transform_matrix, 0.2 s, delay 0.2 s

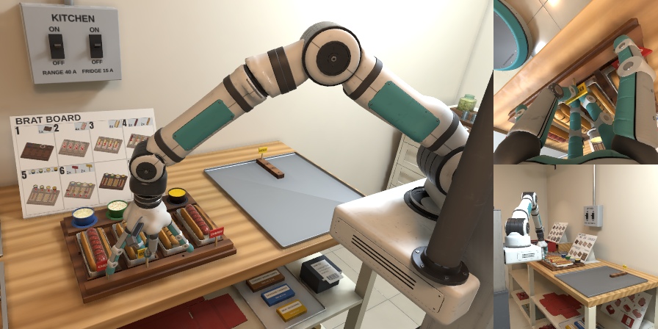R 420 535 87, 11 1 -99, 99 -3 11, 0, tips 0 -7 146, 89 -29 145, 5 6 149, -6 7 148, -98 -32 141. Base. Camera -286 756 688, 74 -51 -44, -53 -84 9
matrix: 0.029 0.993 0.111 0.420 0.999 -0.031 0.014 0.535 0.017 0.111 -0.994 0.087; gripper: 0.000; thumb: 0.000 -0.007 0.146; index: 0.089 -0.029 0.145; middle: 0.005 0.006 0.149; ring: -0.006 0.007 0.148; little: -0.098 -0.032 0.141
base: 0.000 0.000 0.000

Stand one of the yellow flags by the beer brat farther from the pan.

matrix: 0.029 0.993 0.111 0.420 0.999 -0.031 0.014 0.535 0.018 0.111 -0.994 0.085; gripper: 0.002; thumb: 0.000 -0.008 0.146; middle: 0.006 0.007 0.148; ring: -0.006 0.008 0.148; little: -0.099 -0.032 0.141
